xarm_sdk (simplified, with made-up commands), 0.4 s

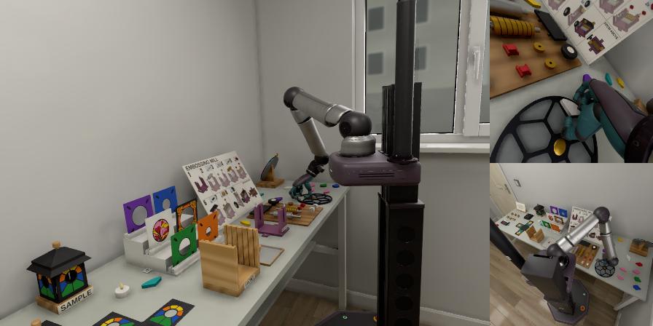R 268 -333 5, -1 2 -100, 99 15 0, 23, tips 16 21 107, 16 74 108, 6 43 73, -10 40 64, -22 40 56. Base. Camera 258 1208 485, 18 -97 -18, -98 -17 -6
arm.set_servo_cartesian([268.1, -332.5, 4.9, -179.8, -1.2, 98.9])
arm.set_gripper_position(204)
arm.move_thumb(16.4, 20.7, 106.8)
arm.move_index(16.3, 74.2, 107.7)
arm.move_middle(6.3, 43.4, 72.8)
arm.move_ring(-9.6, 40.3, 63.9)
arm.move_little(-21.9, 39.9, 56.5)
base.move(0.0, 0.0, 0.0)

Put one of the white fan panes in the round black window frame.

arm.set_servo_cartesian([268.4, -331.9, 13.3, -179.9, -1.2, 98.9])
arm.set_gripper_position(199)
arm.move_thumb(16.5, 20.8, 106.8)
arm.move_index(16.3, 73.0, 107.6)
arm.move_middle(6.3, 43.5, 74.1)
arm.move_ring(-9.6, 40.1, 65.5)
arm.move_little(-21.0, 38.9, 59.9)
base.move(0.0, -0.2, 0.0)
